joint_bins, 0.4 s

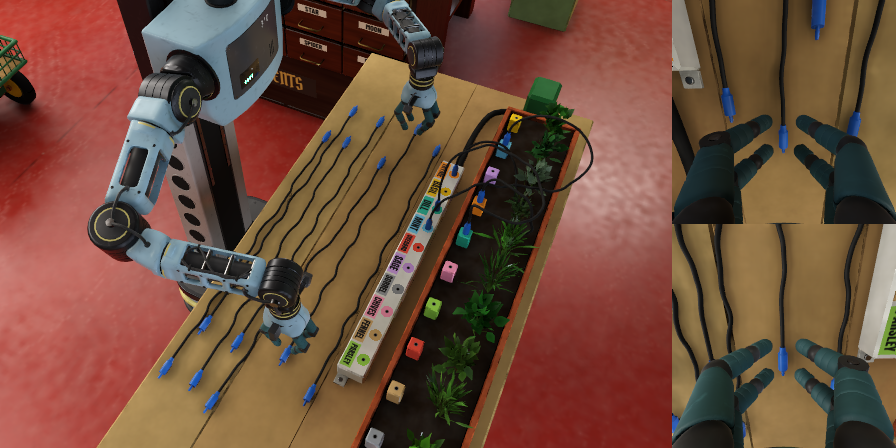R joints 15 72 -21 97 74 -87 14, 424 -448 50, 0 2 -100, 100 -2 0, 23, tips 18 -19 131, 19 20 131, -19 20 131, -19 -19 131. L joints 40 52 -49 112 63 -97 46, 430 225 51, 0 -2 -100, -100 2 -1, 24, tips 19 20 131, 19 -20 131, -19 -20 131, -19 19 131. Torso joints 666. Base. Camera 753 -911 1202, -26 53 -81, 90 43 0

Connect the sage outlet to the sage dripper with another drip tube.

126 120 122 121 120 135 126 52 128 128 128 128 128 128 128 128 128 128 128 128 121 126 124 120 119 139 127 54 128 128 128 128 128 128 128 128 128 128 128 128 128 128 128 128
